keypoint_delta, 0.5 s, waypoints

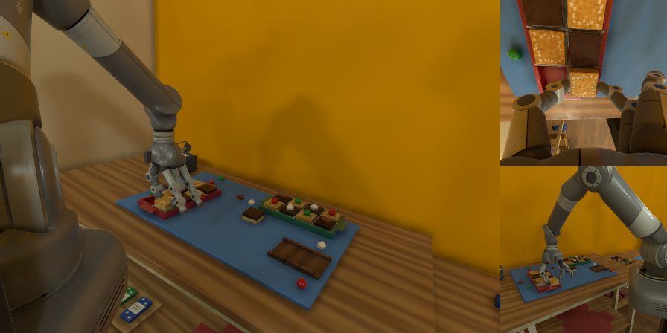R -225 370 753, 3 100 -2, 81 -4 -58, 48, tips 0 -37 176, 30 113 167, 0 35 178, -30 112 167. Base. Camera 437, 3 32 95, 100 -9 0

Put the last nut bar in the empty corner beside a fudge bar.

R499511500512499491488500508t500502500i500505496m500495499r500500500 B500500500
